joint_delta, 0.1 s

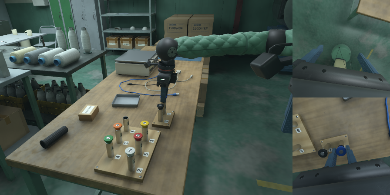R joints 83 43 -81 80 82 -90 36, 937 -320 96, 6 0 -100, 0 -100 0, 29. L joints 87 45 -67 122 99 -109 78, 624 145 280, 0 0 -100, 0 -100 0, 110. Torso joints 637. Camera 776 434 497, 27 -85 -46, -96 -29 -3

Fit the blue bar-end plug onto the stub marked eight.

R497499500499498503499471 L500500500499500500499500
